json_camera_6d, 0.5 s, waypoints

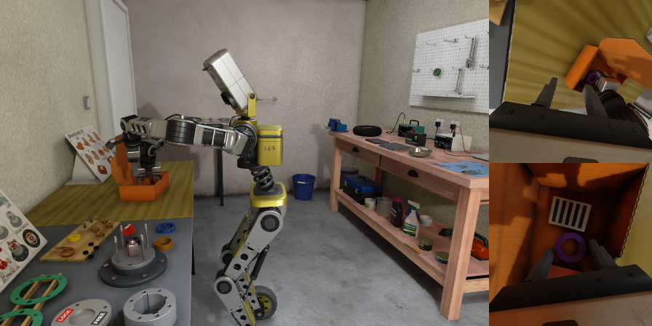R -460 111 1529, -12 84 54, 93 -10 36, 69. L -449 23 1303, -13 81 58, -30 -58 75, 50. Base. Camera 514, -1 -97 -24
{"right": {"position": [-0.460, 0.111, 1.529], "rotation": [-0.356, -0.541, 0.762, 0.926, -0.097, 0.364], "gripper": 0.069}, "left": {"position": [-0.449, 0.023, 1.303], "rotation": [-0.946, 0.077, -0.315, -0.298, -0.584, 0.755], "gripper": 0.050}, "base": [0.000, 0.000, 0.000]}

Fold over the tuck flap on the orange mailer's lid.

{"right": {"position": [-0.460, -0.018, 1.513], "rotation": [-0.339, -0.467, 0.816, 0.924, -0.002, 0.383], "gripper": 0.029}, "left": {"position": [-0.503, -0.018, 1.318], "rotation": [-0.628, 0.531, -0.569, -0.778, -0.422, 0.465], "gripper": 0.040}, "base": [0.000, 0.000, 0.000]}
